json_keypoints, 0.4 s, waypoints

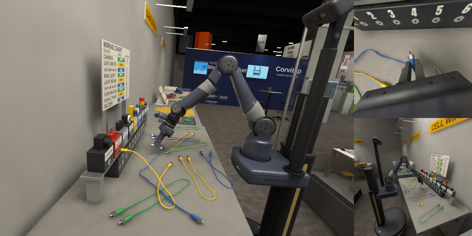R 611 -16 72, 47 15 -87, 30 -95 0, 12. Base. Camera 529 899 474, -2 -97 -26, -100 0 9
{"arm": {"points": [554.5, -33.9, 176.2, 605.8, -0.8, 71.6, 615.5, -31.9, 71.6]}, "base": [0.0, 0.0, 0.000]}

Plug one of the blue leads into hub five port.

{"arm": {"points": [613.1, -70.8, 163.1, 671.9, -62.0, 58.4, 671.9, -82.0, 58.6]}, "base": [0.0, 0.1, 0.000]}
